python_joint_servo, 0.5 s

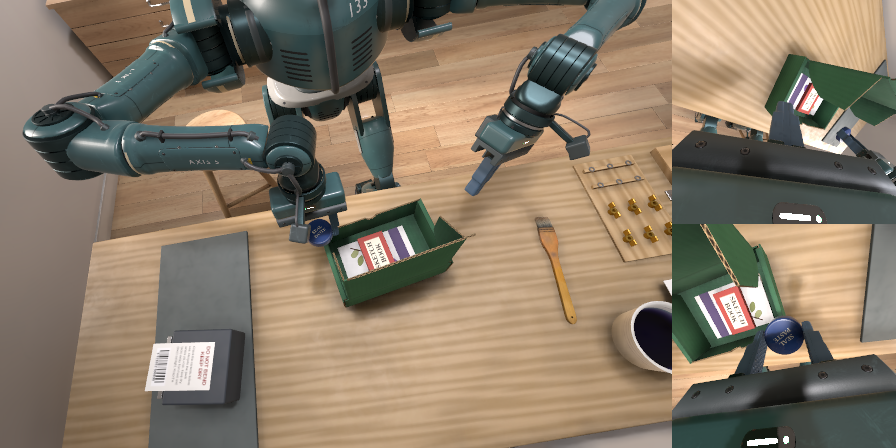R joints 109 34 -97 111 96 -86 76, 435 -104 133, 17 0 -99, 0 -100 0, 48. L joints 100 64 -86 119 -79 69 -102, 439 180 158, 27 -42 -87, 31 -82 49, 0. Torso joints 285. Base. Camera 670 -79 680, -40 2 -91, 24 97 -9
right.servo_j([1.895, 0.600, -1.694, 1.932, 1.674, -1.496, 1.320])
right.gripper.move(0.048)
left.servo_j([1.737, 1.121, -1.496, 2.078, -1.386, 1.212, -1.782])
left.gripper.move(0.000)
torso.move(0.285)
base.move(0.000, 0.000, 0.000)

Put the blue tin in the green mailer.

right.servo_j([1.809, 0.294, -1.718, 1.717, 1.619, -1.420, 1.338])
right.gripper.move(0.042)
left.servo_j([1.735, 1.120, -1.497, 2.078, -1.388, 1.209, -1.782])
torso.move(0.286)
